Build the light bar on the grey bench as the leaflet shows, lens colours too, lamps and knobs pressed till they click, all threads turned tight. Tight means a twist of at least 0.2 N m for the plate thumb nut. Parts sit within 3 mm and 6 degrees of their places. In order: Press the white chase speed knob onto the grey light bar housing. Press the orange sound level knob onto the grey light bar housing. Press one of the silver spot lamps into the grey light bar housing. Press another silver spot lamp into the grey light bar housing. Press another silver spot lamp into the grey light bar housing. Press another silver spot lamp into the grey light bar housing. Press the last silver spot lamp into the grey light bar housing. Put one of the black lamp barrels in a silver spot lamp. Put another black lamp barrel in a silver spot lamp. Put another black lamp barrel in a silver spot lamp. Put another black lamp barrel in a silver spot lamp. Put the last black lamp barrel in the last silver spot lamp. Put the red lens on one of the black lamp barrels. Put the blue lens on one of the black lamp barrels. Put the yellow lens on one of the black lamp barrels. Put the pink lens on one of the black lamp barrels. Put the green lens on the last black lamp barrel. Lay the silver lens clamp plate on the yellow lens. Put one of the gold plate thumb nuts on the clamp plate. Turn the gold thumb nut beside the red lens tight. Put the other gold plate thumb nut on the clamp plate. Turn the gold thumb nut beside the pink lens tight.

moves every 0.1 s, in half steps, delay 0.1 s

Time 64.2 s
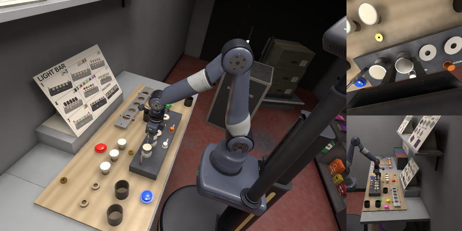C539 R504676412500600500528500596044e561556403

hold
hold
R502514501
R502508501
R502500501
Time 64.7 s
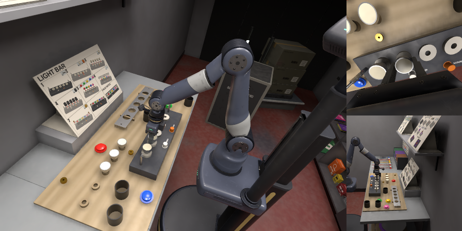C539 R504676412499600500528500596044e561556403

R502496501
R502494501
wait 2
R502494501500500500510
hold
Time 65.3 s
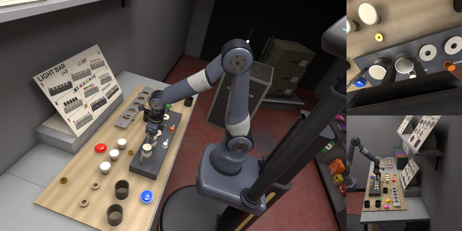C539 R504676412500600500528500596044e561556403

hold
hold
R502490501
R502472501
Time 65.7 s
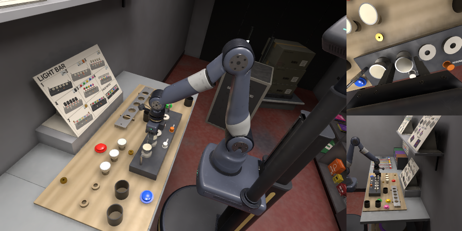C539 R504675412499600500528500596054e562556403

R498450499500500500505
R495430496
R479438482
R454474460
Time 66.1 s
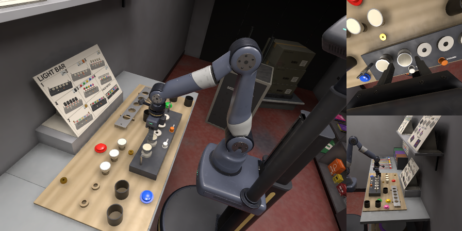C539 R503665412499600500528500596059e568553402

R435510445
R425528436
R420534434
R421536432
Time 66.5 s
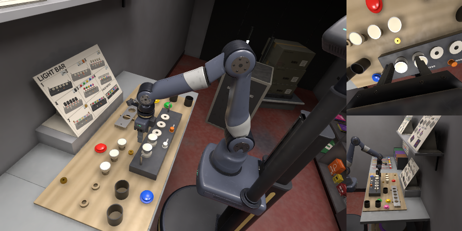C539 R490664401500600500528500596059e559557399

R421534432
R421534432
R422534435
R423534437
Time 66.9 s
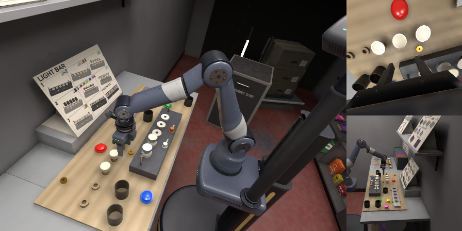C539 R472671386500600500528499596059e542566393

R436528447
R457518463
R478508480
R492502492
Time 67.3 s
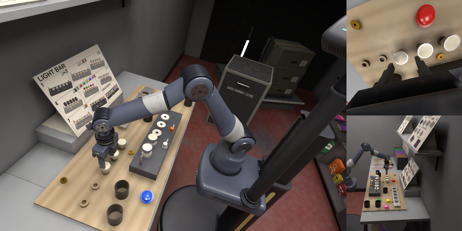C539 R459678374500600500528500596059e531577387

hold
hold
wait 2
R503498503
hold
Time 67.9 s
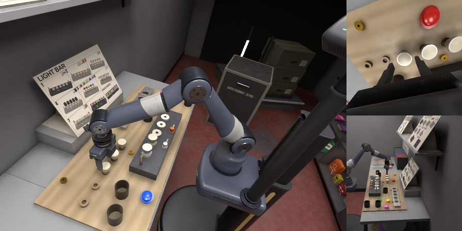C539 R457678373500600500528500596059e530578386

hold
hold
R504508502
R504520502
R503532503
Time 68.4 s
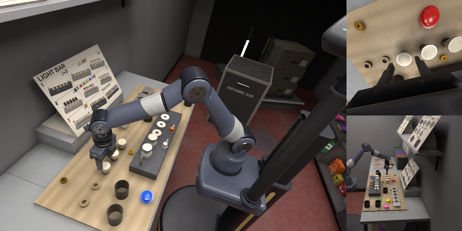C539 R458679374500600500528500596059e530578386

R503536503
R502530501500502500500
R502520501
hold
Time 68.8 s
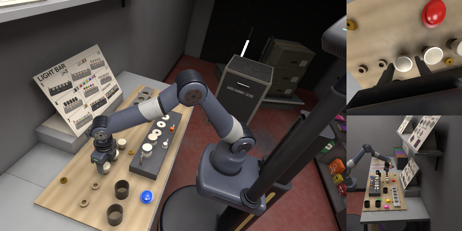C539 R458686374500600500528500596059e527581386

hold
R504498502500500500471
hold
R502498501
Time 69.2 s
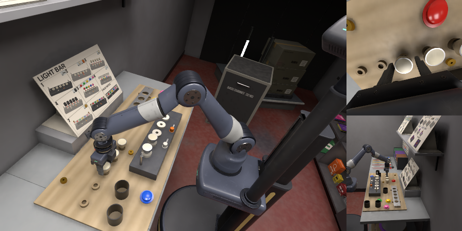C539 R458687374500600500528500596054e527582386

hold
hold
hold
R502480501500500500490
R504458502500500500490
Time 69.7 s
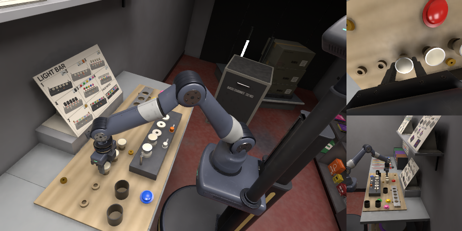C539 R458687374500600500528500596044e526582386

R508428508499500502490
R516410518
R536422538
R555448557
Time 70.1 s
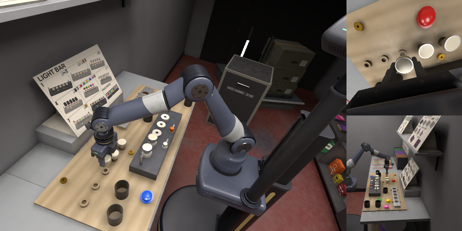C539 R459674375499600500528500596044e533575388

R566466573
R573476578
R575482582
R577482582
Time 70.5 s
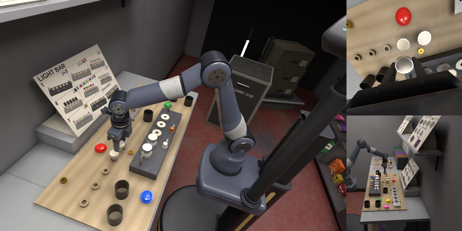C539 R472665390499600500528500596044e545564395

R575480582
R576480580501500498500
R575482582
R574482581
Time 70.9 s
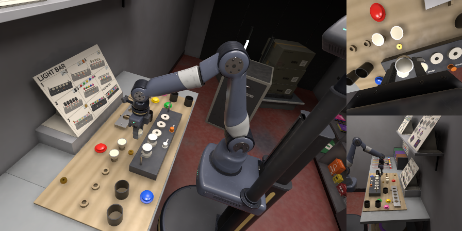C539 R488662407499600500528500596044e559557401

R571484577
R568492574
R554522557
R536550538
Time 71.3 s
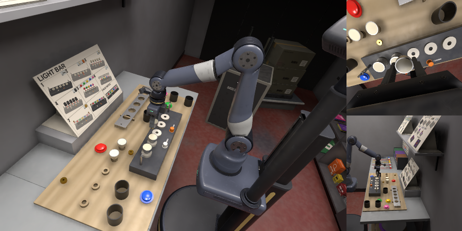C539 R504659424499600500528500596044e571553405

R515552520
R506540507
R502520501
R502506501
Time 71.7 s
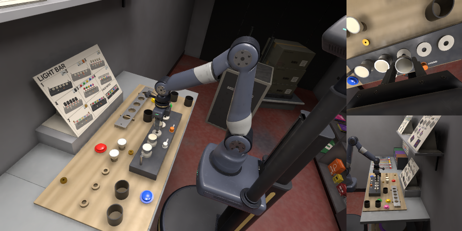C539 R509669429500600500528500596044e567554408

hold
hold
hold
hold
R500500500
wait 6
R501506498
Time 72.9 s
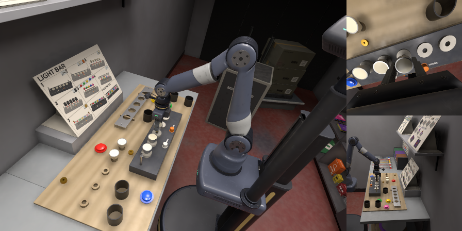C539 R508670429500600500528500596044e567554408

R501512498
R500514500498500499500
R500512500
R502510501
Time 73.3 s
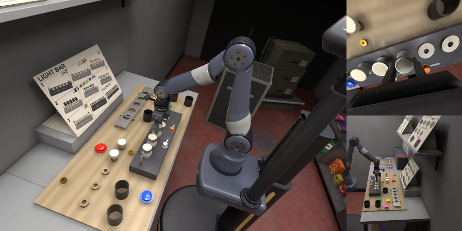C539 R508673429500600500528500596044e565555409

R502508501
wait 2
R502506501
R502502501
R502498501
R502496501
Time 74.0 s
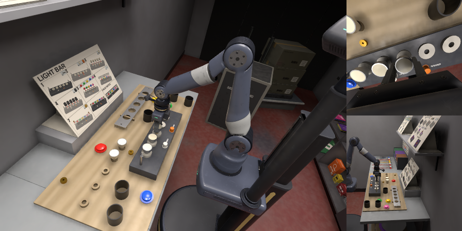C539 R508673429500600499528501596044e565555409

hold
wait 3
R502498501
hold
hold
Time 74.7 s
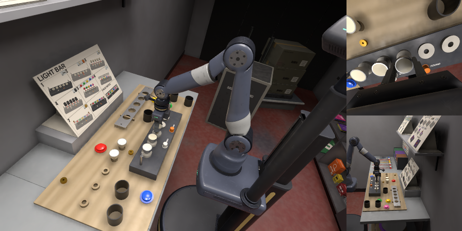C539 R508672429500600500528500596044e565555409

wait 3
R500498500
hold
R500502500
R502506501
R502508501
R502508501
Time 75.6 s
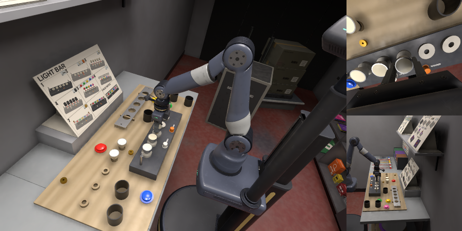C539 R508673429500600499528500596044e564555409

R502508501502500501500
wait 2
R500506500
R502502501
R502498501
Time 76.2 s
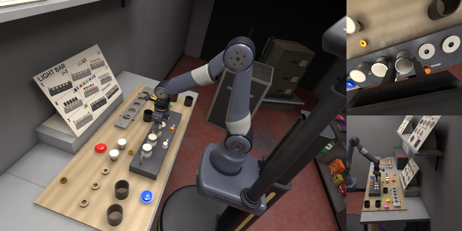C539 R508673429500600500528500596044e565555409

R502496501
R499496502
R497498501
R497502501
R500506500
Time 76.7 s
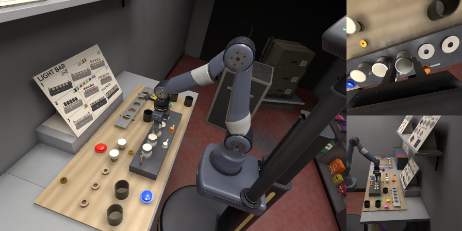C539 R508672429500600500528500596044e565555409

R502506501
R502508501
R502510501
hold
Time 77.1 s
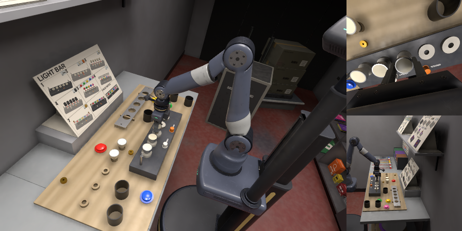C539 R508673429499600500528500596044e564555409

hold
R502506501
R502502501
R502498501
R502496501
R504496500
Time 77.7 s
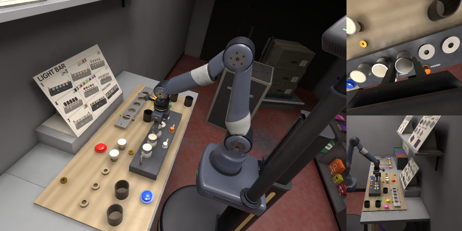C539 R508673429500600500528500596044e565555409

R507498499
R504502500
R502506501
R500506500
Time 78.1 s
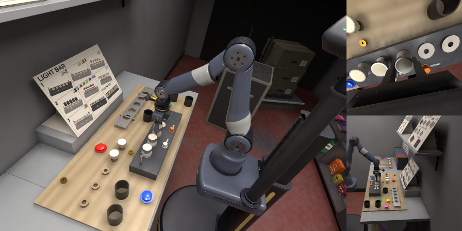C539 R509673429500600500528500596044e565555409

R503506499
R503506499
hold
hold
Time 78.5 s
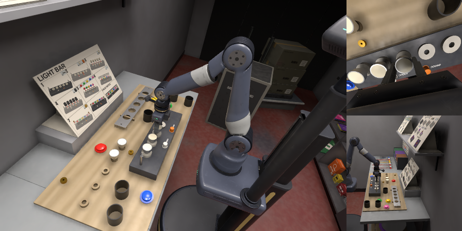C539 R508674429500600501528500596044e564555409

hold
R503504499
R503510499
R503514499
R503514499
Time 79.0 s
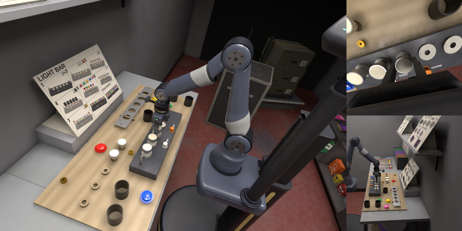C539 R508675429500600501528499596044e563556409

R503518499
R503520499
R503520499
R503518499
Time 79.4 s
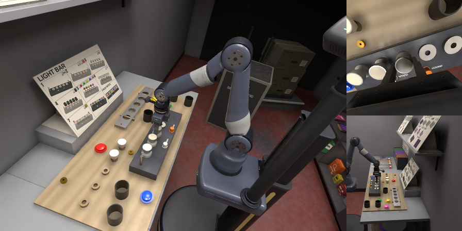C539 R508676429499600501528500596044e563556409

R503512499
R503506499
R503500499
R503494499
R503492499
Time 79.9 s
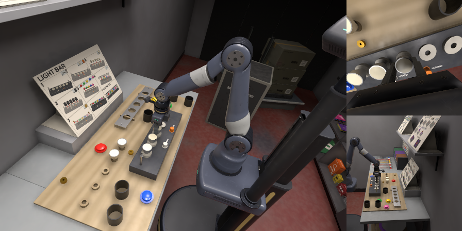C539 R508676429499600501528500596044e563556409

hold
hold
R503492499498500499510
hold
hold
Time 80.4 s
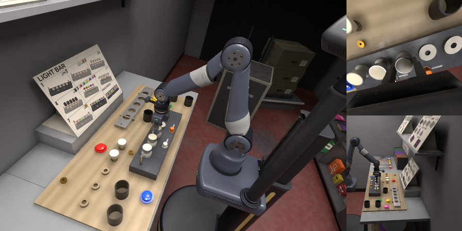C539 R508676429500600500528500596044e563556409

hold
R502490501
R502474501
R498450499500500500505
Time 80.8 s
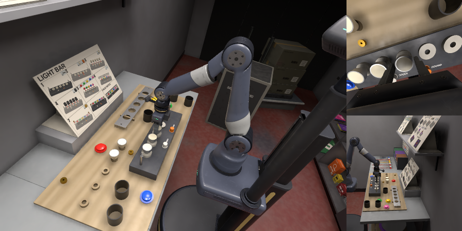C539 R509674429500600500528500596054e564555409

R493430495
R479440482
R455474463
R433508448
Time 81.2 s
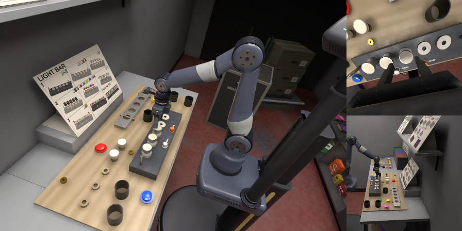C539 R506662427500600500528500596059e571553406

R425528438
R420536434500498500500
R420536434
R419536436
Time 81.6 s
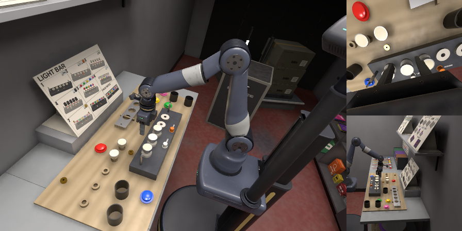C539 R491666414501600500528500596059e557557404

R419536436
R423534437
R426532439
R438528448
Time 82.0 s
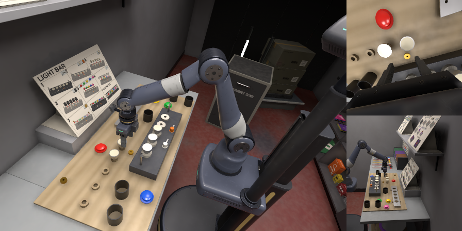C539 R473674400501600500528500596059e542567399

R458518466
R478510481
hold
R500500500
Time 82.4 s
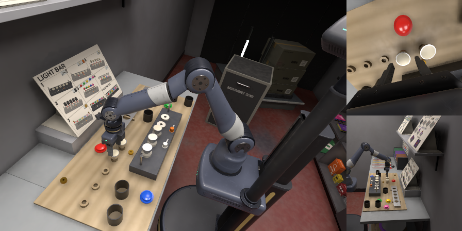C539 R463678392501600500528500596059e533574395

hold
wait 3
R504496502
hold
R504498502
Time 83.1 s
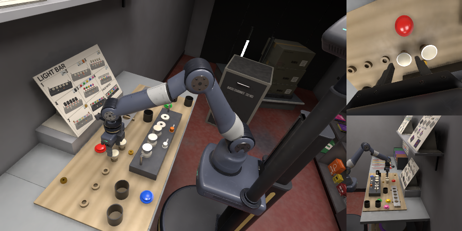C539 R462678392500600500528500596059e533574395

hold
hold
R502510501
R503522499
R503532499
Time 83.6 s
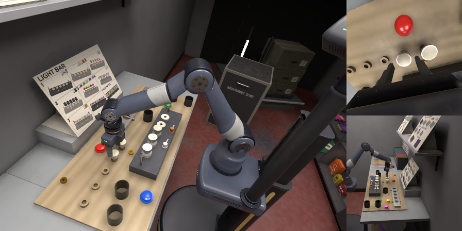C539 R463680392500600500528500596059e533574395

R502536501
R504532502
R504520502
R502508501
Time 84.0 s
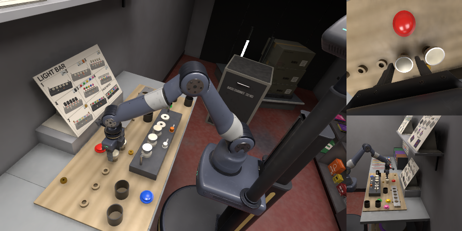C539 R463687391500600500528500596059e530577395

hold
hold
R502498501499500502471
hold
